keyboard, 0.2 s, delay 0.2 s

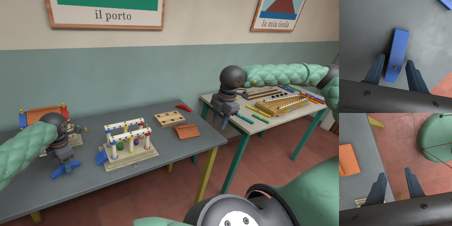R 252 440 647, 0 100 0, 48 0 -88, 36. L -365 626 530, 0 100 0, 74 0 -67, 41. Camera 651, 5 53 85, 100 -9 0

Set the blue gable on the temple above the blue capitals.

-
